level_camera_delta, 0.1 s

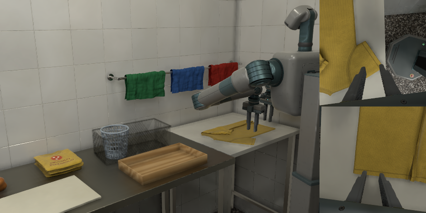R 764 646 2180, -3 100 4, -59 -5 81, 34. L 562 612 1872, 0 100 9, 67 6 -74, 37. Base. Camera 710, -1 24 97, 100 2 0

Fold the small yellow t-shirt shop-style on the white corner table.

R511512486496500497500 L502518497496478499497 B500500500
